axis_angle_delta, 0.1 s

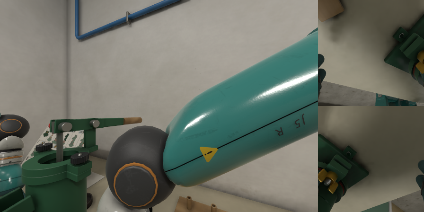R 271 175 77, -8 32 -94, -69 -70 -18, 126, tips 0 -81 143, 12 74 146, -12 74 146. L 254 435 77, -15 -28 -95, 51 -84 17, 126, tips 0 80 143, 12 -74 146, -12 -74 147. Base. Head 25 0. Camera 189 37 355, 91 42 0, 42 -91 0

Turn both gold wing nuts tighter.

right position: -0.2 -1.4 -1.1; rotation: -0.60 0.41 -0.69 3.6; gripper: 12.3; thumb: 0.0 3.6 1.0; index: 0.0 0.0 0.0; middle: 0.0 0.0 0.0
left position: -0.6 1.3 -0.7; rotation: 0.71 0.52 0.48 3.2; gripper: 12.2; thumb: 0.0 -3.9 1.0; index: 0.0 0.0 0.0; middle: 0.0 0.0 0.0
base: 0.0 0.0 0.0
head: -0.1 0.1
